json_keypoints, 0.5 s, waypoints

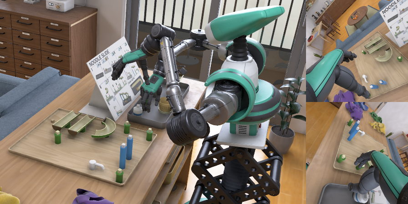R 385 49 127, 0 0 -100, 29 96 0, 54, tips 15 12 125, 24 82 126, 6 81 126, -10 40 66, -21 40 59. L 396 289 355, 0 0 -100, -100 0 0, 96, tips 15 12 123, 21 -106 124, 4 -106 125, -13 -107 122, -28 -104 102. Base. Camera -63 1532 975, 25 -84 -47, -94 -33 9
{"right": {"points": [384.7, 49.1, 246.6, 374.0, 13.8, 126.5, 395.2, 85.0, 126.7], "thumb": [15.0, 12.1, 124.7], "index": [23.8, 81.7, 125.8], "middle": [5.9, 81.0, 125.8], "ring": [-9.7, 40.3, 65.9], "little": [-21.1, 39.6, 59.3]}, "left": {"points": [396.8, 289.0, 475.3, 338.5, 289.0, 355.5, 454.5, 289.1, 355.2], "thumb": [15.1, 12.0, 123.1], "index": [21.1, -105.7, 124.2], "middle": [4.0, -106.2, 125.3], "ring": [-12.5, -106.9, 121.5], "little": [-28.1, -104.4, 102.2]}, "base": [0.0, 0.0, 0.000]}

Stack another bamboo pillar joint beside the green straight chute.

{"right": {"points": [361.5, 132.0, 210.0, 350.6, 97.8, 89.6, 374.5, 168.2, 90.3], "thumb": [15.1, 12.1, 124.7], "index": [23.8, 81.8, 125.9], "ring": [-9.7, 39.9, 65.6], "little": [-20.8, 39.6, 59.4]}, "left": {"points": [397.1, 289.1, 475.3, 338.7, 289.1, 355.5, 454.7, 289.1, 355.2]}, "base": [0.0, -0.1, 0.000]}
